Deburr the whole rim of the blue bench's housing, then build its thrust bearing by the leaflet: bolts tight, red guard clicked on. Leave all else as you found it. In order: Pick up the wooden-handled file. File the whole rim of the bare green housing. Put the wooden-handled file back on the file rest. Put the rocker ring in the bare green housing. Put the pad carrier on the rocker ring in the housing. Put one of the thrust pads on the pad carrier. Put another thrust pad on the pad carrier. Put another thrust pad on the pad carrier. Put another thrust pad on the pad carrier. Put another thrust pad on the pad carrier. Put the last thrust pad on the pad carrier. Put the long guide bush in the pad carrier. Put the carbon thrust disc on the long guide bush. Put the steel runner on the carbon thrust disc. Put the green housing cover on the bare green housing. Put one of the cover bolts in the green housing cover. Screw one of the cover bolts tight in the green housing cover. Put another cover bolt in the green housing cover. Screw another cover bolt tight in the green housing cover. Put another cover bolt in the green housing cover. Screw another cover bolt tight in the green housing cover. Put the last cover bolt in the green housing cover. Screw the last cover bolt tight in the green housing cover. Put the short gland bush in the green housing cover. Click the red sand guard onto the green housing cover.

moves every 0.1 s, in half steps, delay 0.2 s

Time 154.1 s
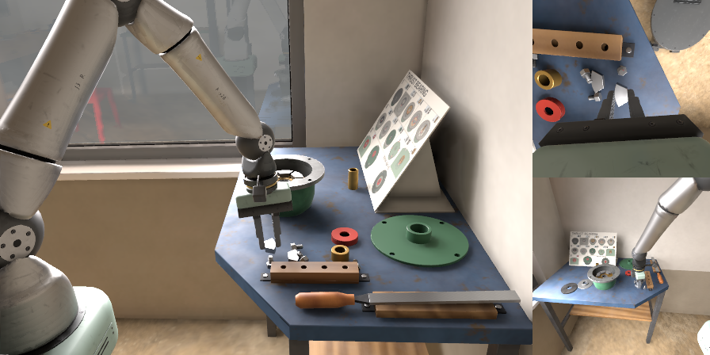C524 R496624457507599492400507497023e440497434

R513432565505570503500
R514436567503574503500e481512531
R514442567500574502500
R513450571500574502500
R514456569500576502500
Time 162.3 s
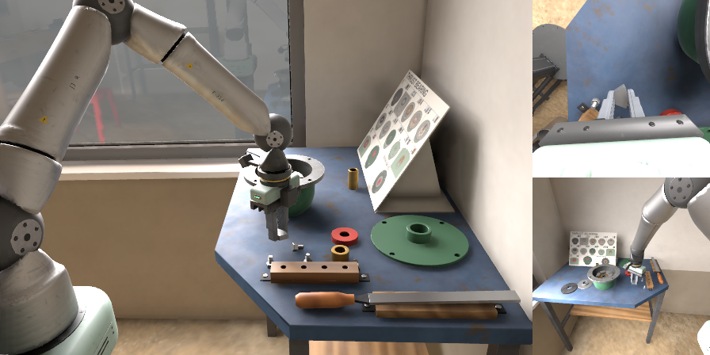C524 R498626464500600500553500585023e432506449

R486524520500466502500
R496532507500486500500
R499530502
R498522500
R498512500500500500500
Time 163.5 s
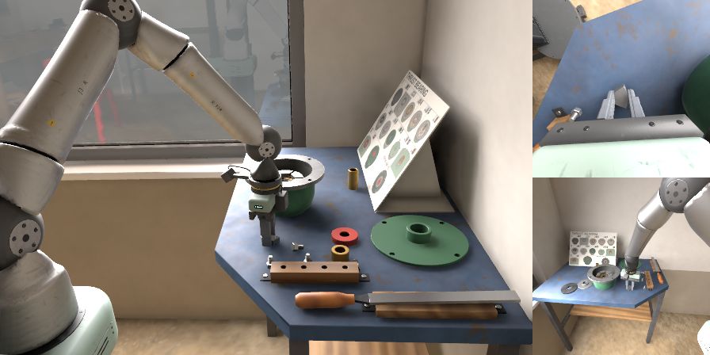C524 R494633469500600500527500596046e435509451

hold
hold
R500476500
R500452500502504501479e480476486
R500444498511518512500
R501454498519530520500
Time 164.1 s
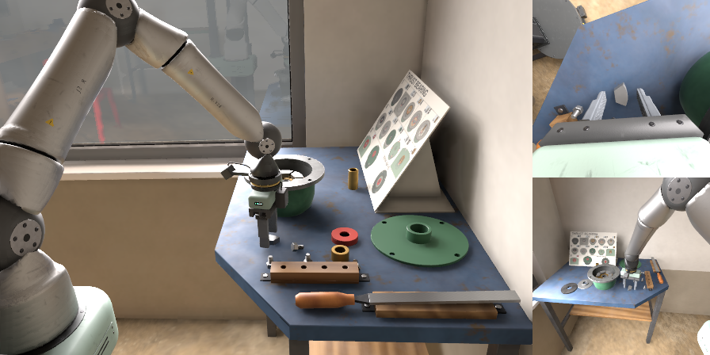C524 R494628469499600501528500596056e433506450

R503480495517528519500
R500504498511518512500
R500510500506510507500
hold
hold
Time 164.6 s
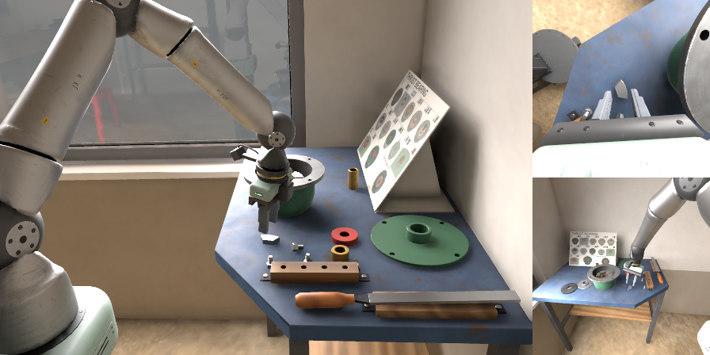C524 R495624469488598514548493588035e438504443

hold
hold
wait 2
R500512502500486500500
R501522504500474498500
R500528502500472498500
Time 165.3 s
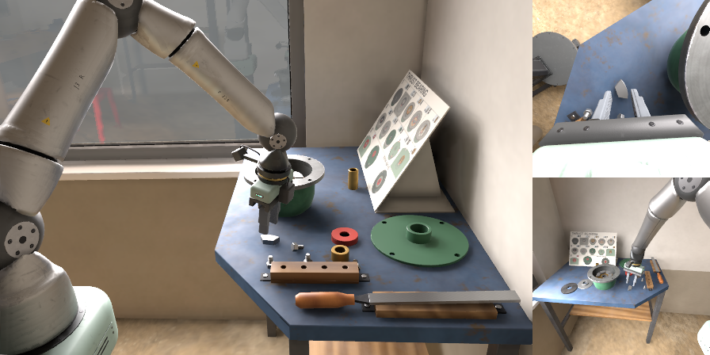C524 R494625469487598514544493590035e439504444

R499526502500476500500
R500526502500486500500
R500522502500494500500
R498510500
hold
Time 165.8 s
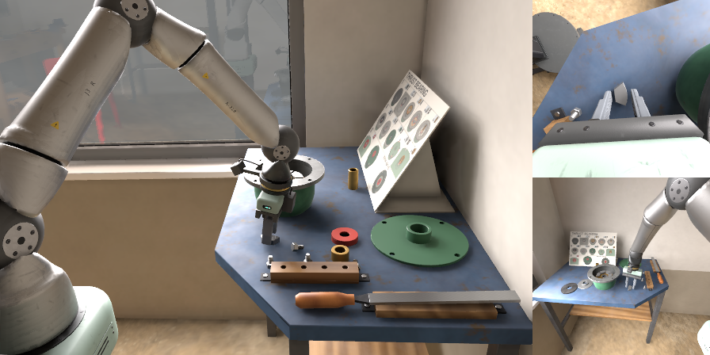C524 R495632470485598511527493596035e443508446

hold
R500500500500500500466
hold
hold
hold
hold
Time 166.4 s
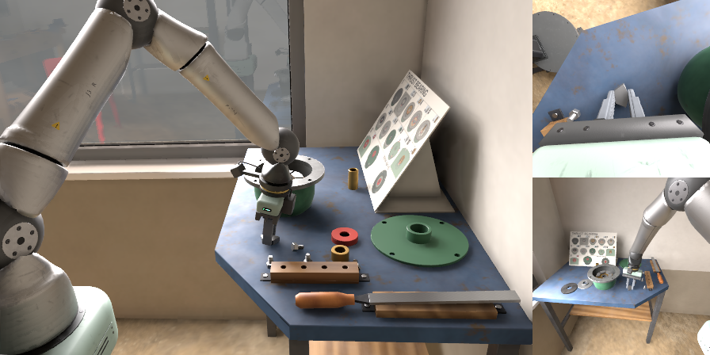C524 R494632470485598511527493596023e443509446

hold
R500478500
R500450502500498500500
R500424508500494500500
R502410516500488498500
R503408530500478498500
R502414545500466498500
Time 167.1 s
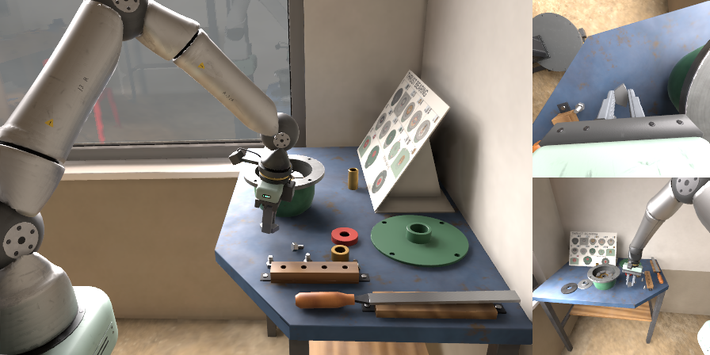C524 R495619471485598511524493597023e437501441

R503430565500452498500
R505446581497442497500
R505470591497434497500
R504490596500428500500
R505508598500428502500
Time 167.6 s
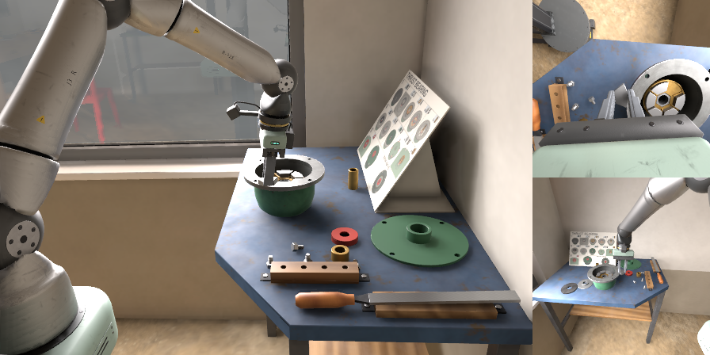C524 R496600488485599503481495598023e436503444

R506522593499432502500e529578555
R504532579499440502500
R503538563501452504500
R503534540503470503500
R501528522500484502500
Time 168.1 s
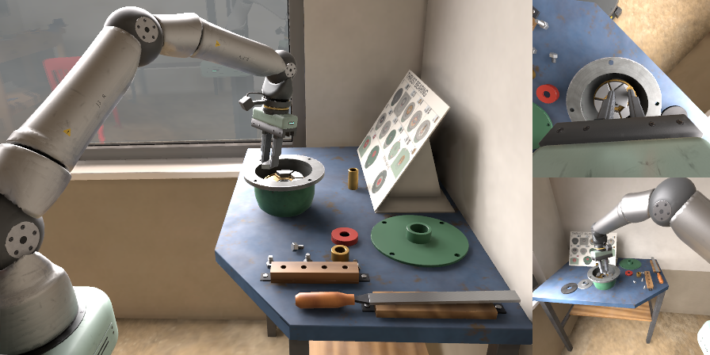C524 R497604512485598491426495568023e444523457

R500514508500494500500
hold
hold
hold
hold
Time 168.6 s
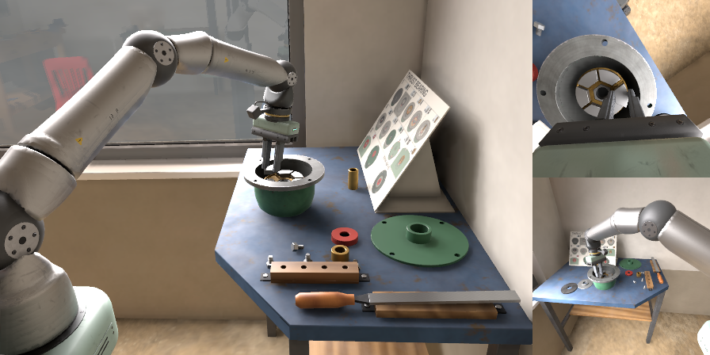C524 R497609516484598490419493559023e446527459

hold
R502512501500504500500
R502524501500506500500
R502526500500504500500
R500520500
hold
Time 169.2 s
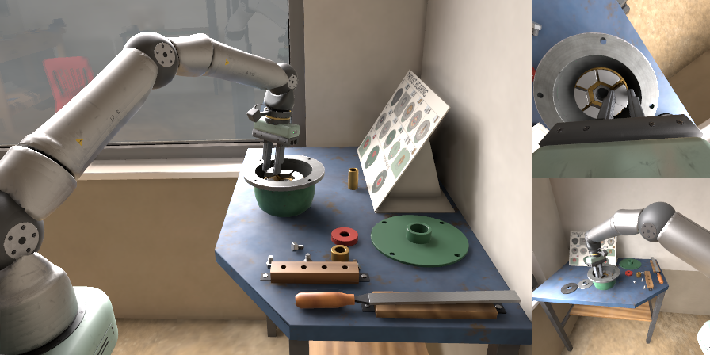C524 R497613516484598490421493561023e446529460

hold
hold
R499504502
hold
R498504500
R498504499
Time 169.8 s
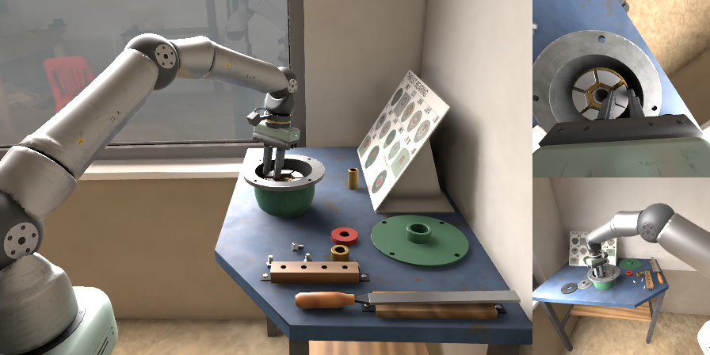C524 R497614516484598491421493561023e446529460

R499504496
R501506498
R502506500
R500506502
hold
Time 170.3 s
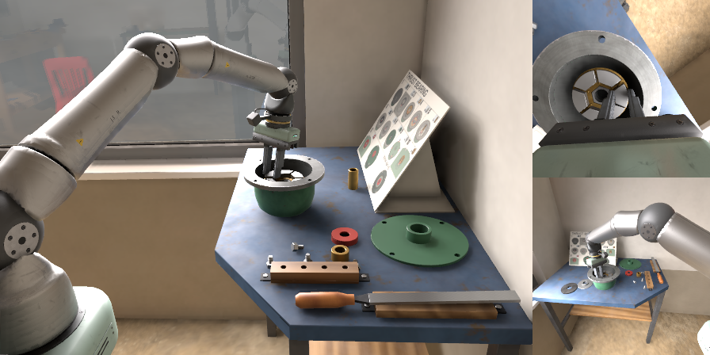C524 R497614516484598491421493561023e446529460

R498506500
hold
R498508500
hold
hold
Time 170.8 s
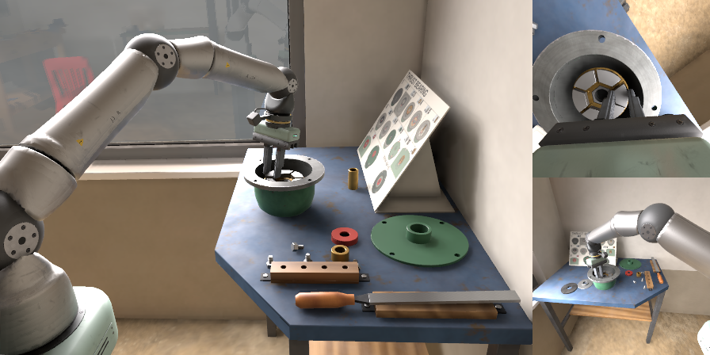C524 R497614516485598491421494561023e446529460

R500498500
R498486500
R500478500
R500478500
R500486500
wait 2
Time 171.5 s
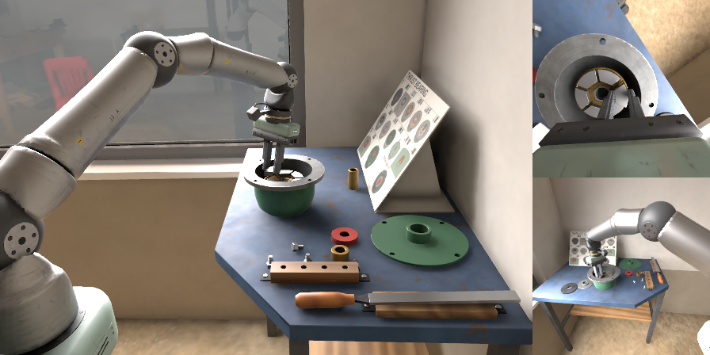C524 R497610516484598491421493561023e446528459

hold
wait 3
R500512498
R500524498
R500526500
R502520500
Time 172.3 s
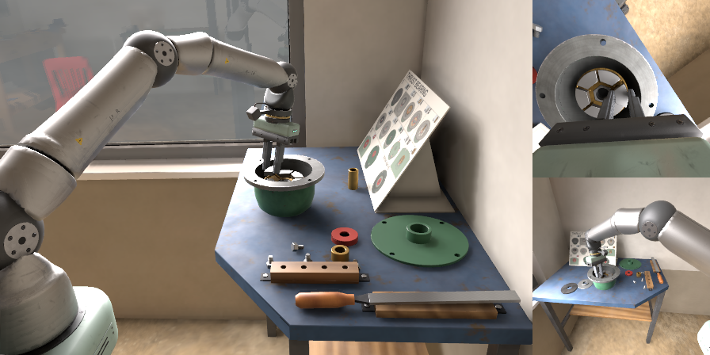C524 R497612516484598491421493561023e446528459

R500512500
R500506500
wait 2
R500504500500500500510
R500504500500500500507
hold
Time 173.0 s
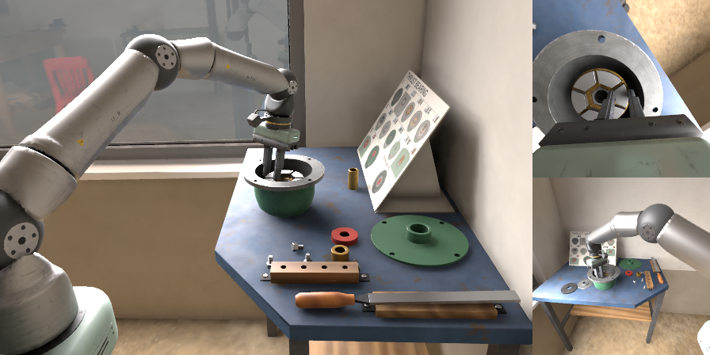C524 R497614516484598490421493561023e446529460

hold
hold
hold
R500476500
R502452501502504500500
R515448505505520497500
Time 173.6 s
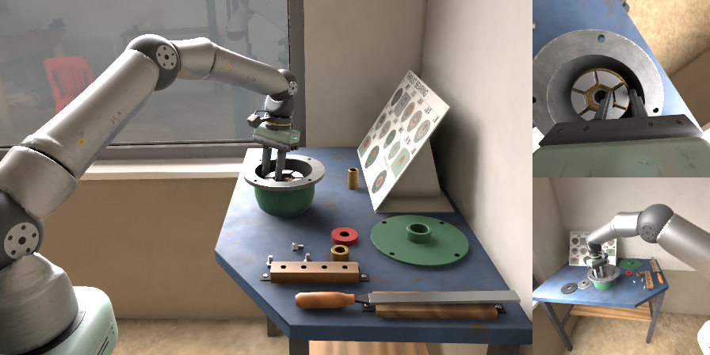C524 R497613516484598490421493561030e446529460

R530458507509540494504
R544468512513558495500
R553474516518572496500
R559482515518578500500
R557488515521578503504
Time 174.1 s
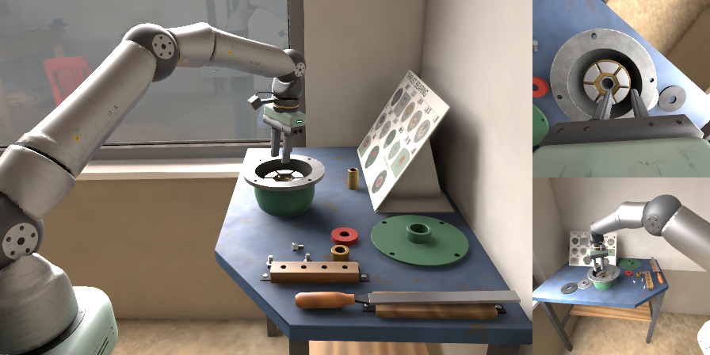C524 R508601519488599509461487591034e448524456

R559492515522578507500
R559494515524576513500
R559496517525576517500e522510491
R559498517525574519503
R557502515526572523500
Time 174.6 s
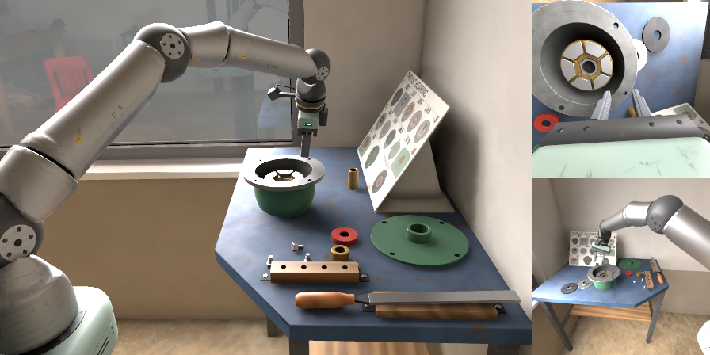C524 R523600523494594534527469591038e454525452

R559504515527570528500
R559508515528568532500
R559510515529566536500
R557514515530564540500
R557520515531562542500
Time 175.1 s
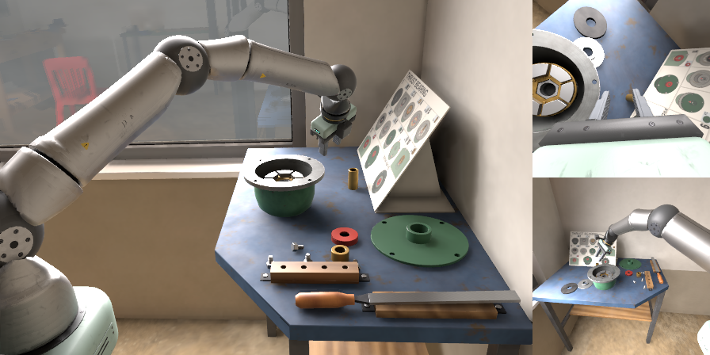C524 R539601527500581559585469543041e464531448

R552532512530554540500
R548542511527546537500
R532544507519530526500
R515538505510514514500
R505520503
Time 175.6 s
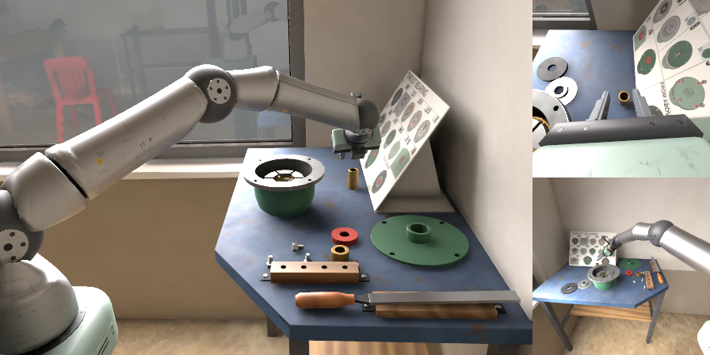C524 R553610530506566575600498494041e474544444

R500506500
hold
hold
hold
hold
hold
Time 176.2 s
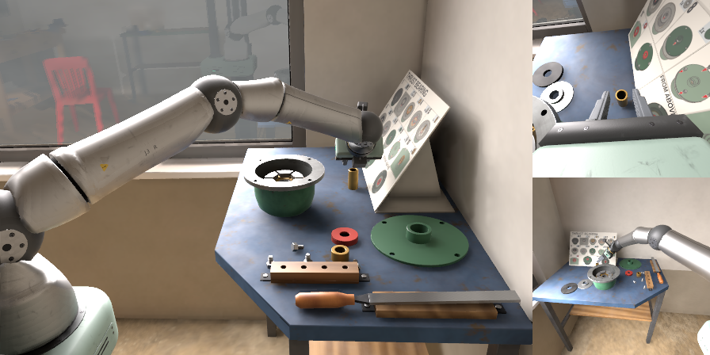C524 R553613530506564576600500492041e475546444

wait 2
R502514508500502500500
R501528514
R500532516
R501526514502500500500
R500524510
R502520508
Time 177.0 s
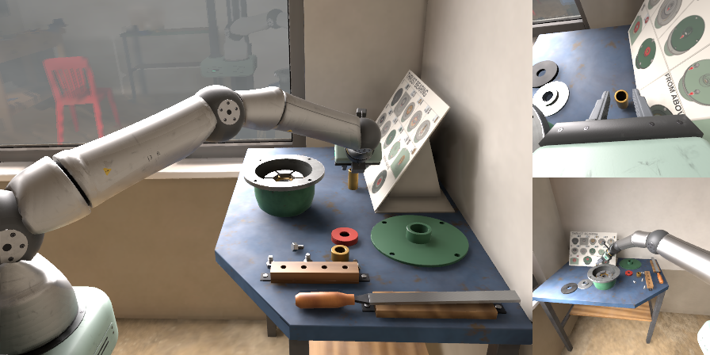C524 R553619534506564576600500492041e476552445

R501510506
R500504500
hold
hold
hold
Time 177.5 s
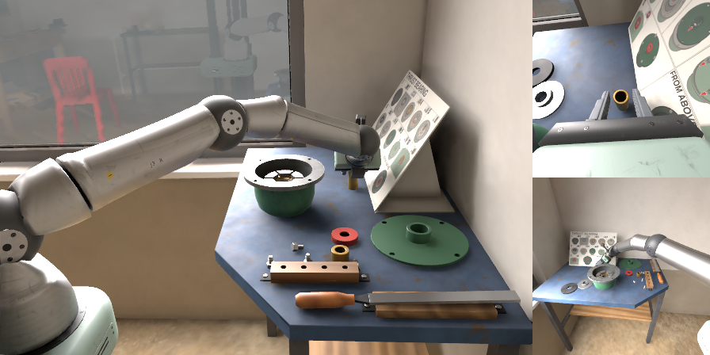C524 R553621535506564577600500492041e476555445

R500500500500500500460
hold
hold
hold
hold
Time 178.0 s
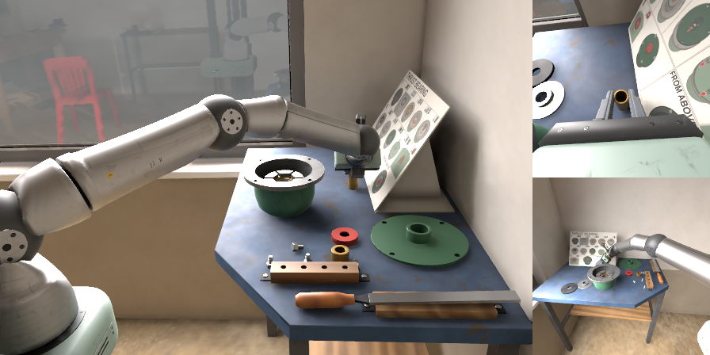C524 R553621535506564577600500492026e476555445

hold
R499478502
R493452504500498500500
R478426503498494500500
R462414503496486501500
R443416495494476499500e470434505
R430424484494470499500
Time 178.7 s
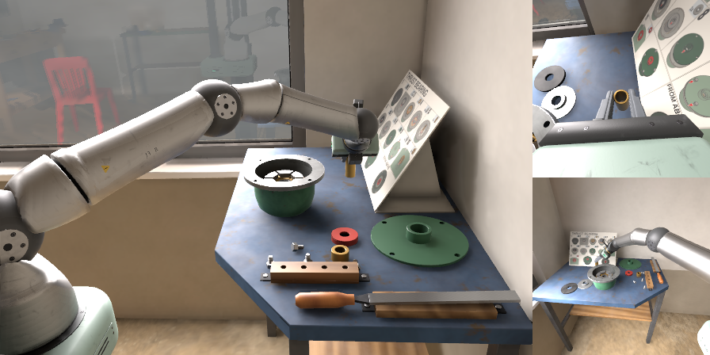C524 R549607535502565576600500497026e473544445

R420436474494462501500
R411448464495456503500
R407464456499454502500
R404474451502454501500
R405492445503454503500
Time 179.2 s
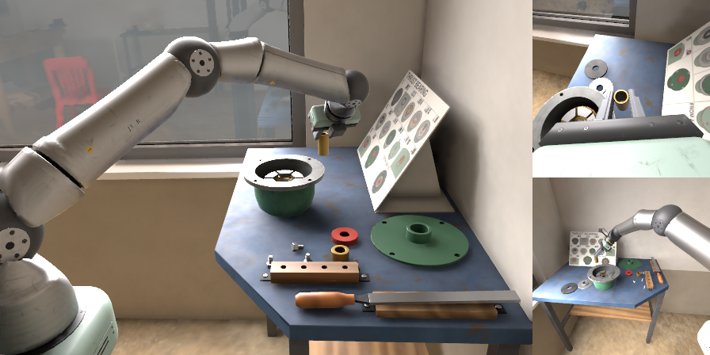C524 R526591527476568569595501532026e465526443

R410510443505458505500
R431532451507466504500
R451546460505476503500
R474546475502486501500
R489536486
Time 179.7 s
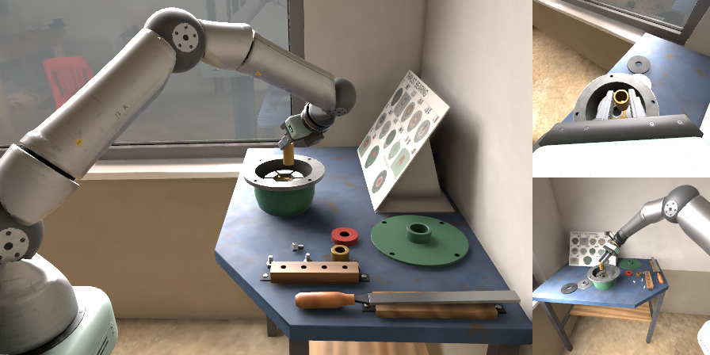C524 R506596514453564560579500561026e463518439

R499520494500498500500
hold
hold
hold
hold
hold
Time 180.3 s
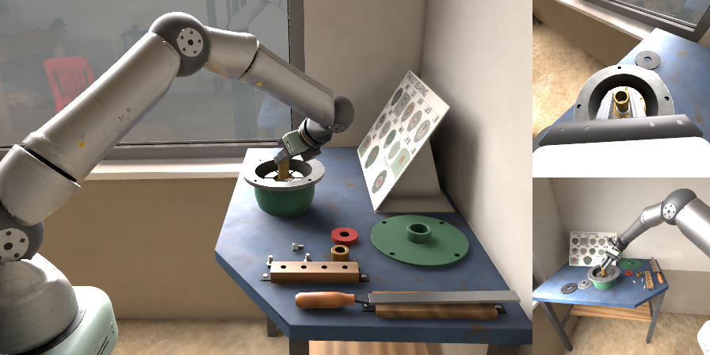C524 R504601512451564559577500564026e464520439

R500510500
R500520500502500501500
R502524500
R501522498500500500500
R500522500
R498524500
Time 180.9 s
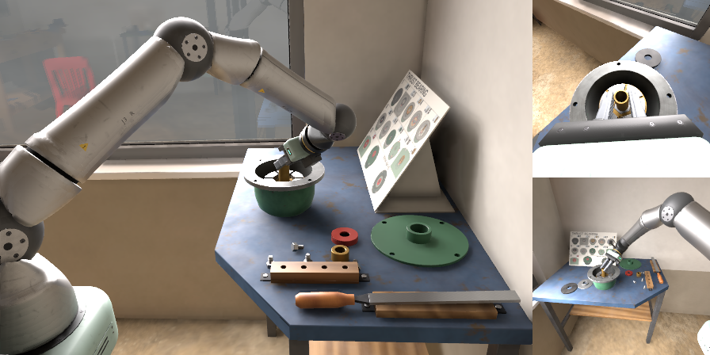C524 R504605512450563560577500564026e465522439

R500522500
R500518500
R500510500
hold
R500502500
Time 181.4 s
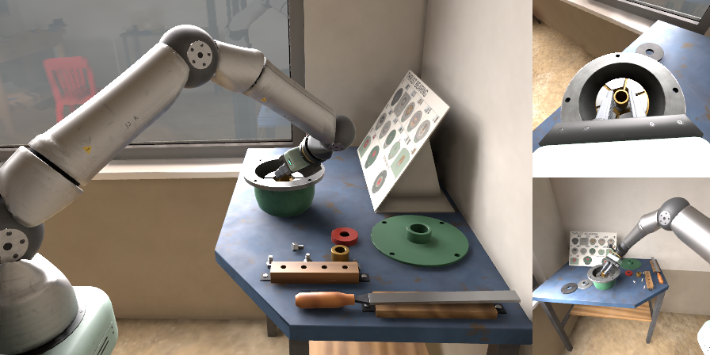C524 R504610512451563560577500564026e467525440

hold
R500504500500500500510
hold
hold
hold
hold
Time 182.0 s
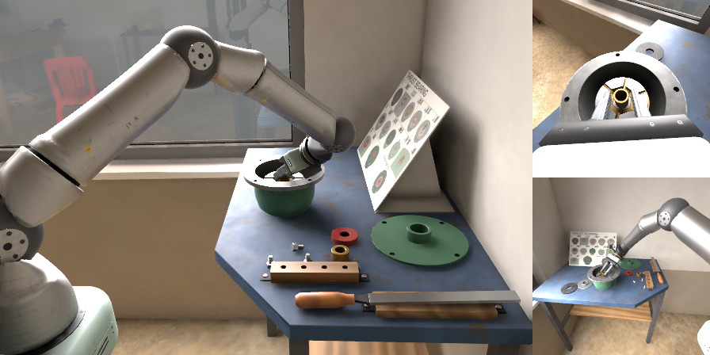C524 R504611512451563560577500564036e467525440

hold
R500474500e488490503
R499452502498500500508
R495448514496504499500
R495458530495508497533
R490476560489516496500
R485492586485526495522
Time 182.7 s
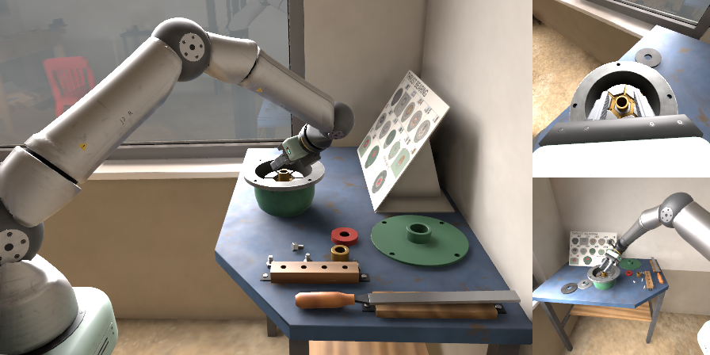C524 R504602514452565560578501562059e462520441

R481508601484530493500
R481518603484532493517
R483528603484532493500
R483538601486532493500
R484548596490532492500
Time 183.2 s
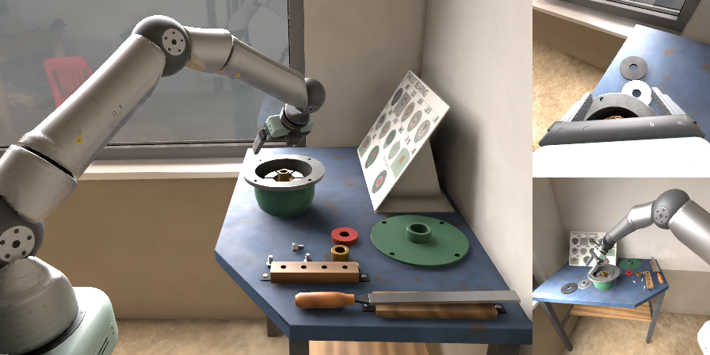C524 R500602539470575559591504540110e451524454

R484556590492530492500
R487566575494526493500
R490570560497522495500
R496558536499514496500
R499542515500506498500
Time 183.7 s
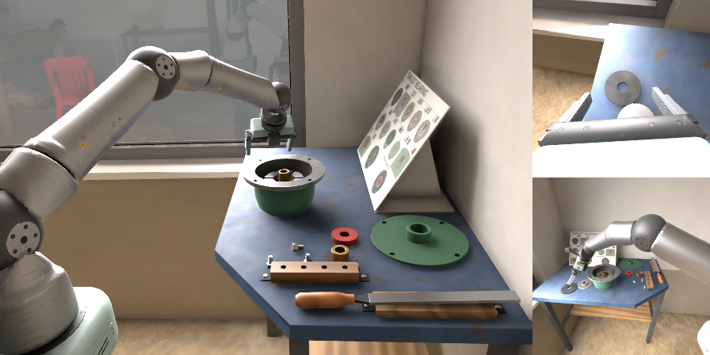C524 R495617563491581557599501514110e443541467

R501524504
hold
hold
R501500498
hold
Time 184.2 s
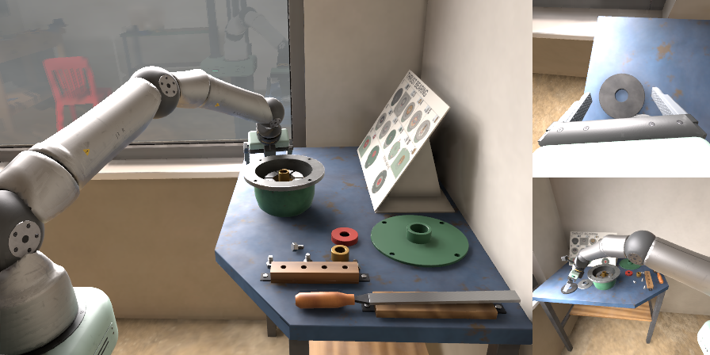C524 R495625566494582557600500510110e443545468

hold
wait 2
R499518506
R496534511500500498500
R496538511
R498524509
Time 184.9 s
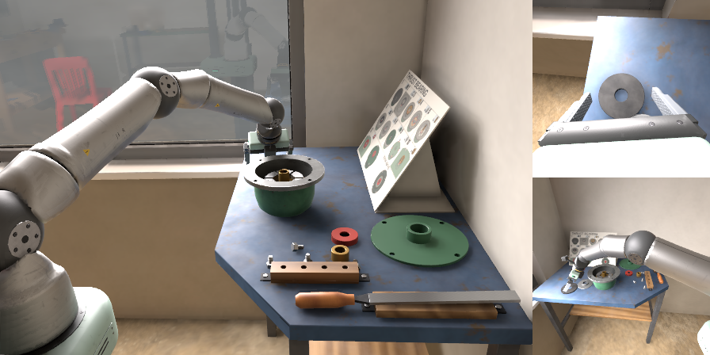C524 R495627567494582557600500510110e443548469

R499514504
R499504502
hold
R500500500500500500460
R500500500500500500460
